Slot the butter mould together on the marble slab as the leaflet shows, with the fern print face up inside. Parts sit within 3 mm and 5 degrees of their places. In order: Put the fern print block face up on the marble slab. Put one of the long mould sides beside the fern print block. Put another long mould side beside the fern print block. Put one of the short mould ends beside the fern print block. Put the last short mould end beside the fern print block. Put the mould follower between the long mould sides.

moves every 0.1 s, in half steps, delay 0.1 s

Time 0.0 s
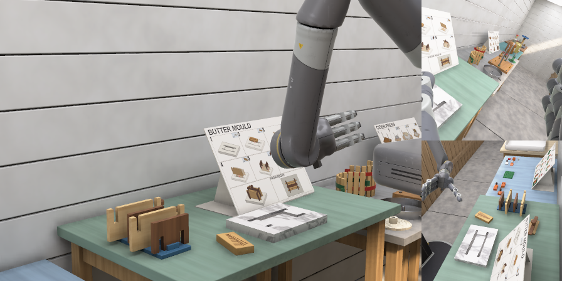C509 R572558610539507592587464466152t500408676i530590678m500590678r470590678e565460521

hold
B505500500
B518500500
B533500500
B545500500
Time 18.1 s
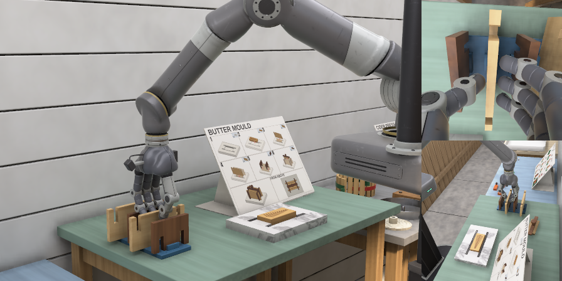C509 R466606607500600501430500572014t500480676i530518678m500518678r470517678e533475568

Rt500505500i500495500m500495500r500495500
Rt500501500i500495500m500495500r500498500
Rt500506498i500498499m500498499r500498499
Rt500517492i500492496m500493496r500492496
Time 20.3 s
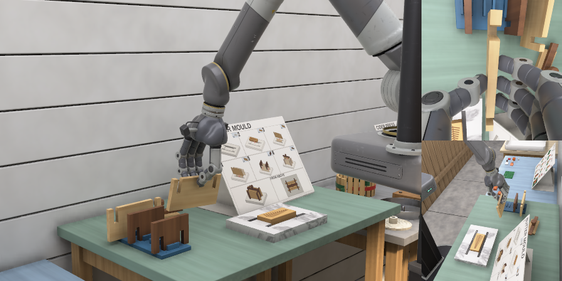C509 R498587626474596513434473570005t500485675i530513678m500513677r470514678e563443578

R593492562509500504500e564468554
R593496562505500495500e546480537
R593500562501500488500e524490519
R593504562499500481500e500500506
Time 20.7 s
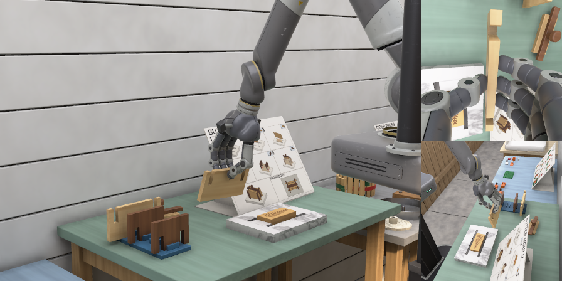C509 R518586640475595517433470569005t500485675i530513678m500513677r470514678e574438587

R593508564498502475500
R590516561498502477500
R584524557499502481500
R566532546
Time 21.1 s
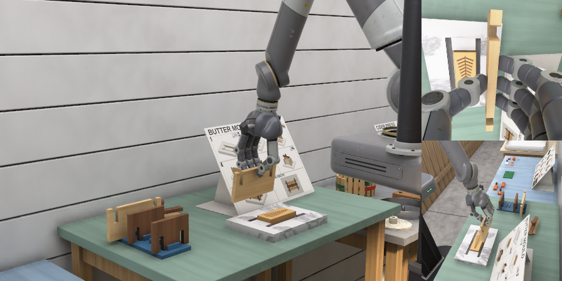C509 R539589653490598515430482569005t500485675i530513678m500513677r470514678e572440591

R546538531501500496500
R525536515
R509532504501500498500
R500518500
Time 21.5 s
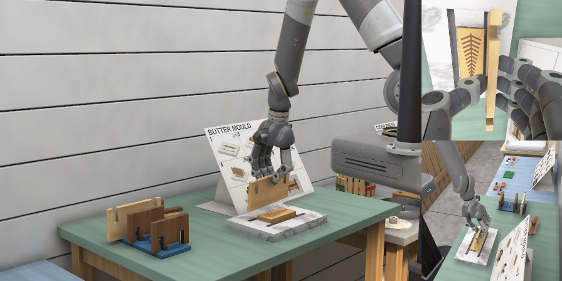C509 R545596657492598516430483569005t500485675i530513678m500513678r470514678e571443598

hold
hold
hold
R500500500
